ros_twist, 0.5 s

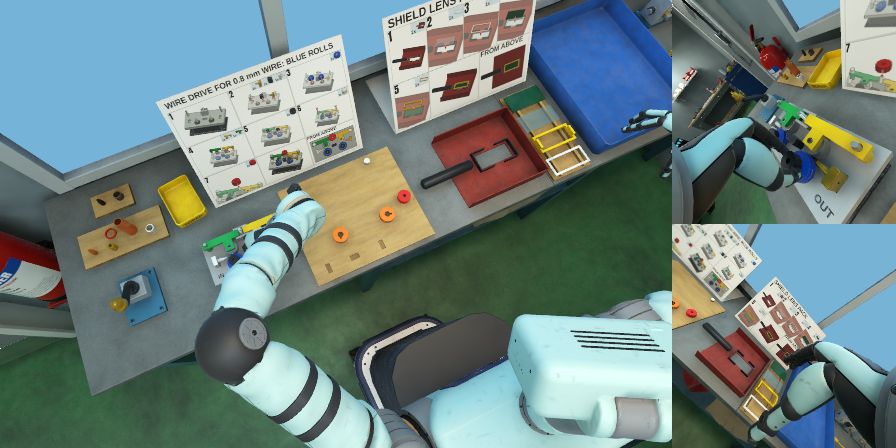R 321 -394 346, 0 0 -100, 100 0 0, 81, tips 13 -10 103, 18 89 104, 3 89 105. L 512 292 104, 0 -1 -100, -17 -98 1, 9, tips 13 -25 104, 13 -56 105, 6 -36 58. Base. Camera 243 240 966, 28 -13 -95, -42 -91 0

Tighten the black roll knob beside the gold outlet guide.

right_twist: {linear: {x: -0.001, y: 0.002, z: 0.001}, angular: {x: 0.00, y: 0.00, z: 0.00}}
right_gripper: {position: 0.081}
right_thumb: {thumb_x: 0.000, thumb_y: 0.000, thumb_z: 0.000}
right_index: {index_x: 0.000, index_y: 0.000, index_z: 0.000}
right_middle: {middle_x: 0.000, middle_y: 0.000, middle_z: 0.000}
left_twist: {linear: {x: 0.000, y: 0.002, z: -0.003}, angular: {x: -0.01, y: -0.01, z: -2.04}}
left_gripper: {position: 0.000}
left_thumb: {thumb_x: 0.000, thumb_y: 0.000, thumb_z: 0.000}
left_index: {index_x: 0.000, index_y: 0.000, index_z: 0.000}
left_middle: {middle_x: 0.000, middle_y: 0.000, middle_z: -0.006}
cmd_vel: {linear: {x: 0.000, y: 0.000}, angular: {z: 0.000}}
